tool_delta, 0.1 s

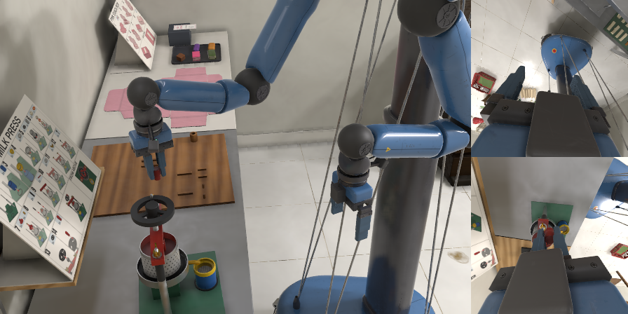R -242 810 1131, 0 100 1, 91 0 42, 19. L 220 870 983, 0 100 0, -38 0 92, 94. Base. Camera 1115, -3 57 82, 100 5 0

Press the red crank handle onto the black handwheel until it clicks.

R464477485500500500481 L500500500 B500500500
